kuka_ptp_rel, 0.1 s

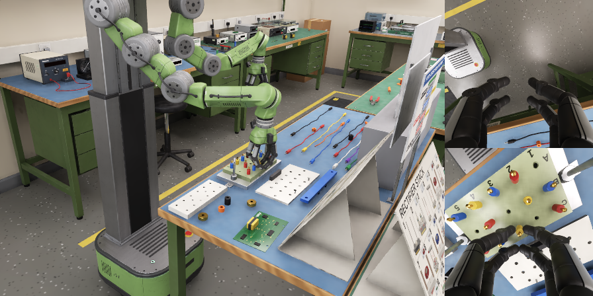R joints -23 41 -5 59 141 117 104, 585 19 850, 0 0 -100, 51 86 0, 11, tips 19 -12 146, 18 14 146, -18 7 144, -18 -7 144. L joints 70 -12 57 67 121 146 -60, 221 580 920, 0 0 -100, 36 93 0, 30, tips 18 23 146, 18 -23 147, -18 -23 147, -18 23 147. Torso joints 764. Base. Camera 1146 -1034 1472, -52 74 -43, 81 58 3

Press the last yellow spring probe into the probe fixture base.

R: PTP_REL {A1 0.34, A2 -0.56, A3 1.41, A4 1.49, A5 -2.24, A6 3.84, A7 -2.84}
R: GRIP(15.9)
R: SET_thumb({thumb_x 0.0, thumb_y -4.0, thumb_z 0.5})
R: SET_index({index_x 0.0, index_y 4.4, index_z 0.2})
R: SET_middle({middle_x 0.0, middle_y 5.4, middle_z 0.5})
R: SET_ring({ring_x 0.0, ring_y -5.4, ring_z 0.5})
L: GRIP(30.0)
